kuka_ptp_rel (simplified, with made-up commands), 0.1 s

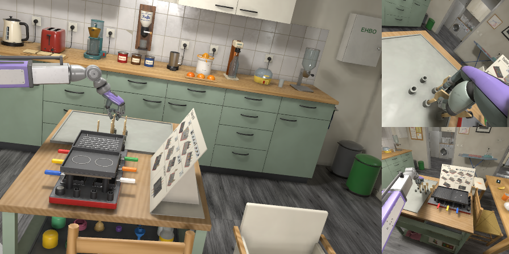R joints -1 96 125 -7 -60 12, 764 6 982, 0 -1 -100, 99 -16 0, 11, tips 15 34 122, 24 60 122, 7 60 123, -9 31 78, -18 32 70. Torso joints 622. Base. Camera 486 -1597 1580, 36 87 -34, 93 -32 17

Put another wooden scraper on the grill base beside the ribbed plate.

GRIP(2.6)
SET_thumb({thumb_x 0.1, thumb_y 2.6, thumb_z 0.0})
SET_index({index_x 0.1, index_y -2.6, index_z -0.8})
SET_middle({middle_x 0.0, middle_y -2.4, middle_z 0.0})
